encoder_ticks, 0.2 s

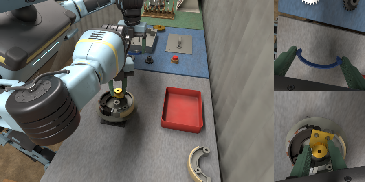R joints 137 17 -91 107 102 -90 -28, 435 -15 88, 0 -1 -100, 88 47 0, 33. L joints 140 51 -88 120 -74 97 -20, 435 215 130, 0 0 -100, 100 -1 0, 86. Torso joints 291. Base. Camera 607 -519 548, -15 74 -66, 98 21 1
3601,2240,1014,3261,3205,1026,1724,33,3645,2626,1047,3413,1208,3157,1821,86,291,0,0,2048

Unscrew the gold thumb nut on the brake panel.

3613,2240,1004,3263,3210,1035,2055,33,3646,2626,1047,3413,1209,3157,1822,80,291,0,0,2048
